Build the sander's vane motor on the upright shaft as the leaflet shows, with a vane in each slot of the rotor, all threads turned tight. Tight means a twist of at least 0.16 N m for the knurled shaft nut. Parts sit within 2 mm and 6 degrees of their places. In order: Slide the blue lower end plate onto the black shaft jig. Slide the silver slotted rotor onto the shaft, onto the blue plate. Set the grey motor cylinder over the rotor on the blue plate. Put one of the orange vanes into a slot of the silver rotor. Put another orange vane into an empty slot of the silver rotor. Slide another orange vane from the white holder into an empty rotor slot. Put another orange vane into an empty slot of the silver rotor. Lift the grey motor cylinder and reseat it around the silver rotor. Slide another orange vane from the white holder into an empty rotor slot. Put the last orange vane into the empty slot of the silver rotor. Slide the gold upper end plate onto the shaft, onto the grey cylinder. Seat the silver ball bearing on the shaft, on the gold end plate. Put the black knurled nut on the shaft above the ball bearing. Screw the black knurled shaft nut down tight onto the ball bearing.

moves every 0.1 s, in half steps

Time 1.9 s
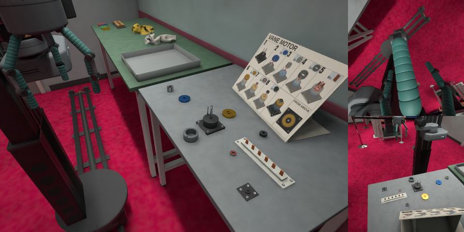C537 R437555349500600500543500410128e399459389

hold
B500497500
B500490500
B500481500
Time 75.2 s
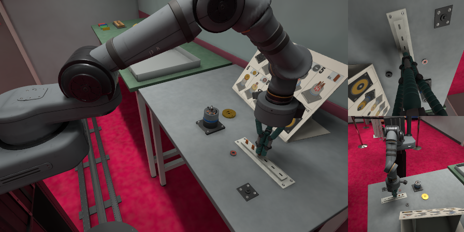C537 R566623364500600500443500418004e518514357

R491444513500490500500
R480428528500480502500
R464426549498468502500
R451432570498456504500
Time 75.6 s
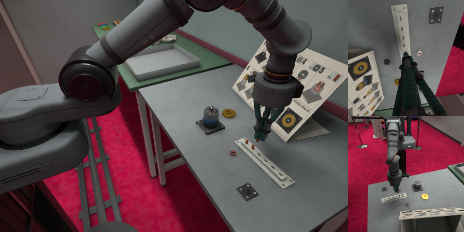C537 R562609370501600501455501411004e512504360

R444444583500448504500
R441456589500444504500
R437466591500442504500
R437472593500442504500
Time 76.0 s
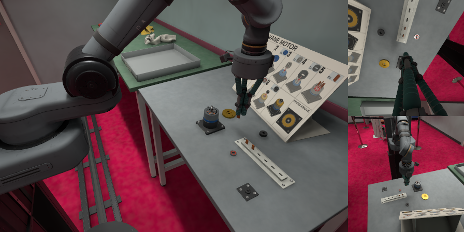C537 R549598389499600500495500400004e502496370

R439482591502444504500
R443492585502448504500
R457512564502456504500
R473530538502464504500
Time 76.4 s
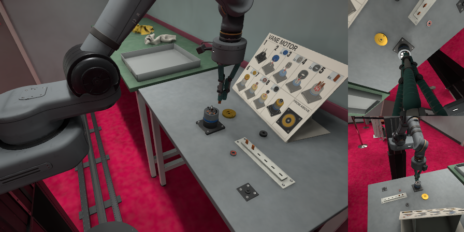C537 R537597406497600500533501406004e496494380

R489538517502478502500
R498532504
R500516500
hold
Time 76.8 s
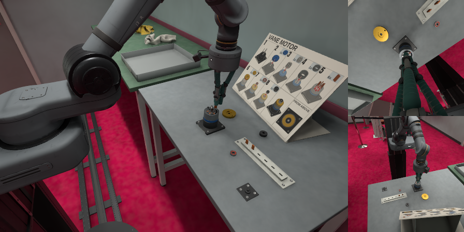C537 R536603408496600500542502409004e497496382

R500500500
hold
hold
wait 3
R500502500500498500500
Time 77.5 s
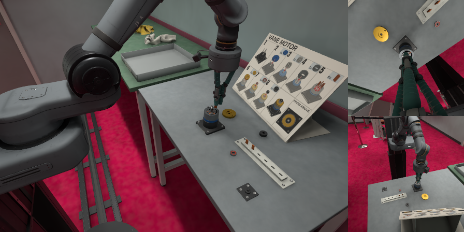C537 R536603408496600500542502409004e497496382

R500506500500494500500
R498510500500494500500
R498512500
R500510500
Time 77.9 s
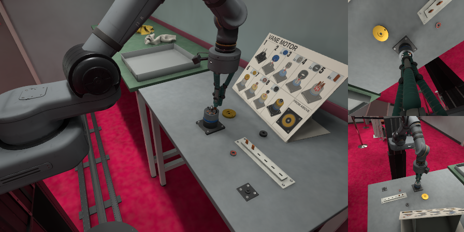C537 R536605408496600500545502411004e498497382

R502510502
R502510502
R500510500
R498510500
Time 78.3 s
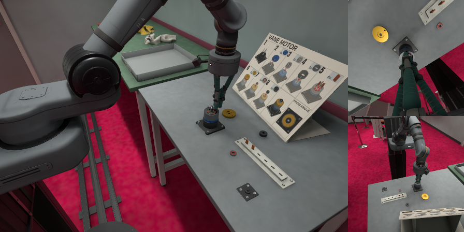C537 R536607409496600500545502411004e499498383

R500510500
R500510500
R500510500
R500510500
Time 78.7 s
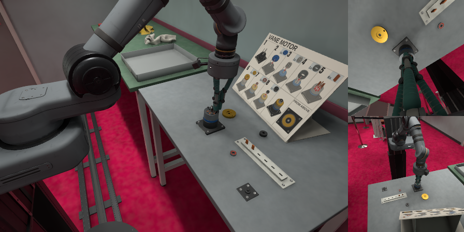C537 R536609409496600500545502411004e499499383

R500510500
R500508500
hold
hold
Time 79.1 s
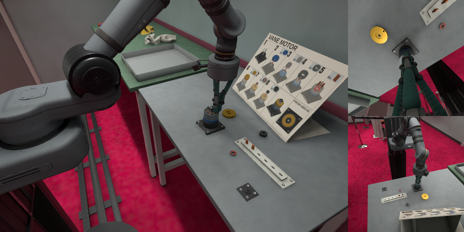C537 R536611409496600500545502411004e500500384

hold
R500500500500500500512
hold
hold
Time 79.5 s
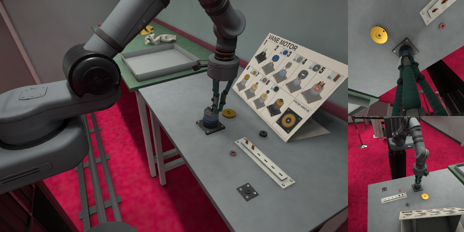C537 R536611409496600500545502411013e500500384

hold
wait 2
R500494500
R500482500
R500480500
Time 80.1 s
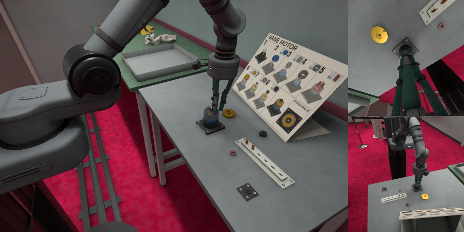C537 R536609409496600500545502411018e499499383

hold
R500498500
hold
hold
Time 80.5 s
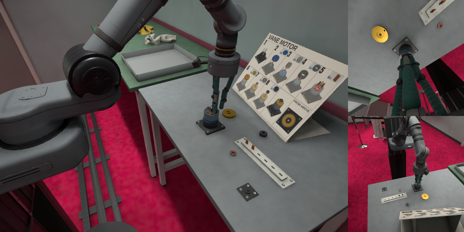C537 R536608409496600500545502411018e499498383

R500494500500476500540
R500486500502452498540
R500480500502436498540
R496478500502426498540
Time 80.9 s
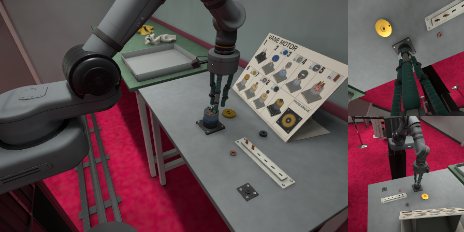C537 R536605409497600500570502428035e497497382

R488482501502422498538
R478490500502422498500
R478496500500430498500
R484500501500444498500
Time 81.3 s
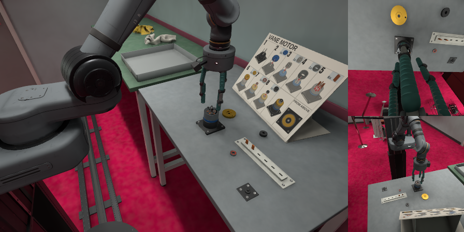C537 R533603409499600500596501472066e494494381

R492500501500468498500
R498500500500490500500
hold
hold
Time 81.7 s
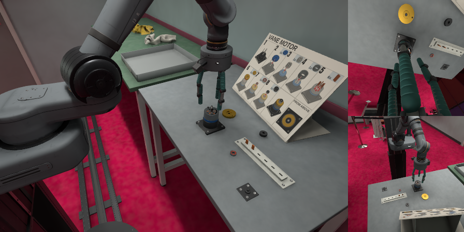C537 R531603409500600500600500492073e493493380

hold
hold
hold
R498516498
R498532498
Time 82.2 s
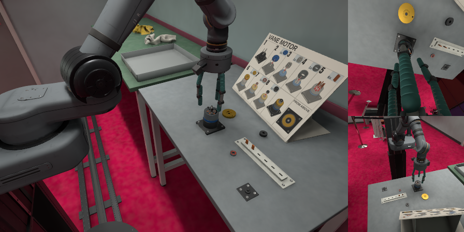C537 R531604409500600500600500491073e494494381

R500544500
R500546502
R500538500
R500526500
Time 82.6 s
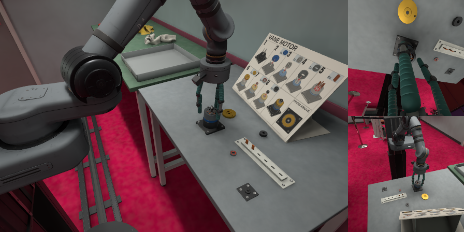C537 R531614409500600500600500491073e497498383

R500512500
hold
R500500500
hold
R500500500500500500475
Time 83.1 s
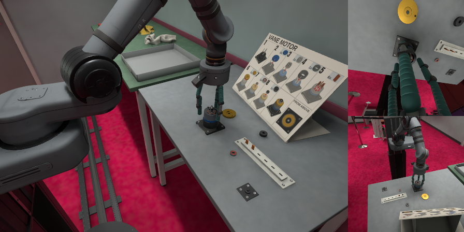C537 R531615409500600500600500491073e498499383

hold
hold
hold
hold
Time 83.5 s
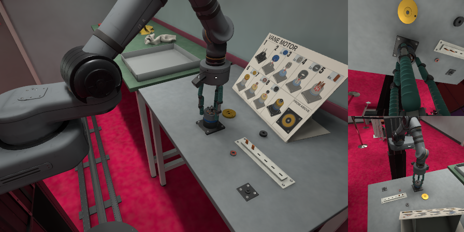C537 R531615409500600500600500491057e498499383

hold
hold
hold
R500498500
R500490500
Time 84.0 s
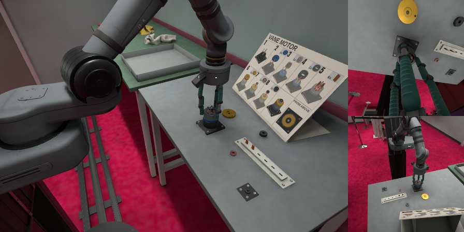C537 R531615409500600500600500491057e498499383

R500478500
R498472500
R498472500
R500470500
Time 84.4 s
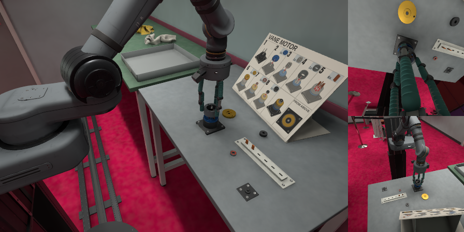C537 R531610409500600500600500491057e496496382

R500468500
R500458500
R500452496
R509460481
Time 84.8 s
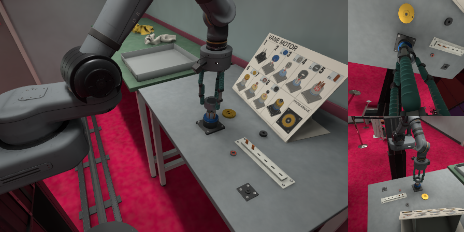C537 R531603409500600500600500491057e492492380

R517474463
R524488448
R528500444
R519522456
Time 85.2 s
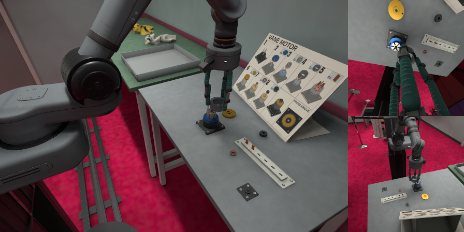C537 R536598399500600500600500491057e494491373

R510542477
R504556494
R502558498
R500546498
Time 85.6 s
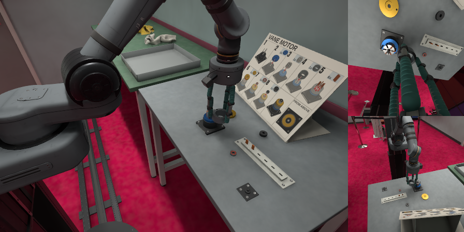C537 R537610396500600500600500491057e499496374

R498530498
R498514500
hold
hold
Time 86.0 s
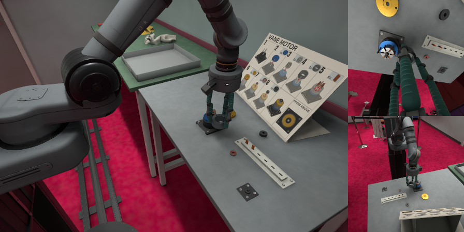C537 R537614396500600500600500491057e501498374

hold
hold
R498498504
R497498508
R497498510
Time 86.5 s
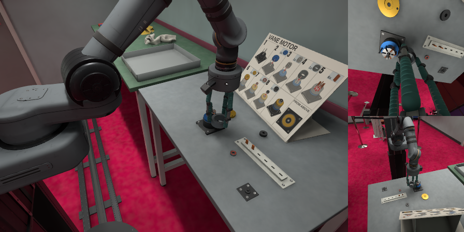C537 R536614397500600500600500491057e501498375

R497498508
R496498506
R498498504
R498498504
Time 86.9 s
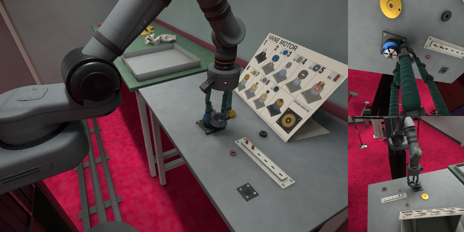C537 R536614398500600500600500491057e500498376

hold
R498498502
R498498502
hold
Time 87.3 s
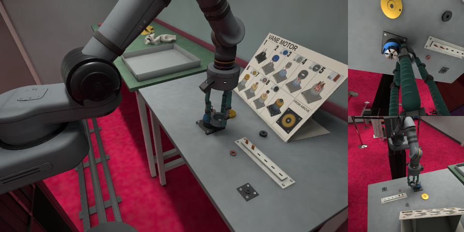C537 R536614398500600500600500491057e500498376

hold
R500500496500504500500
R497500492500514500500
R489498487500534500500
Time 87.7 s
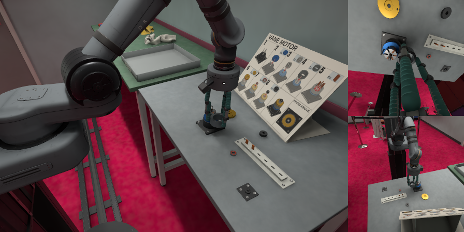C537 R535614397500600500599500483057e500498376

R477498486500556500500
R465498491500574500500e485486493
R460498497500584500500
R460498505500584502500
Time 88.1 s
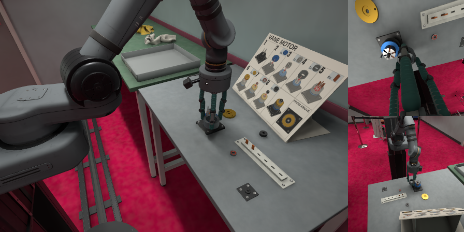C537 R528614396501600500574500433057e497494375

R465498511500578502500
R475498514500558502500
R487498511498538500500
R494498506500520500500
